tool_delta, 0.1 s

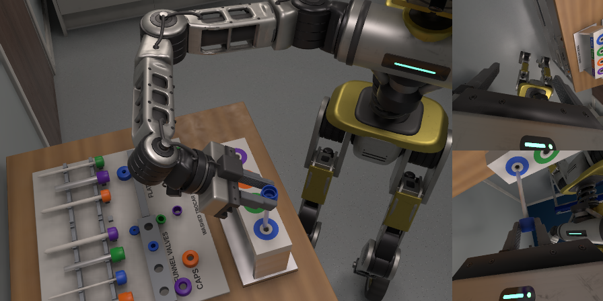R 66 661 425, 84 53 5, -6 0 100, 29. L 414 528 418, 0 100 0, -93 0 37, 110. Base. Camera 910, 0 79 62, 100 0 0

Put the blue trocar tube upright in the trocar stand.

R506501505500500500471 L500500500 B500500500
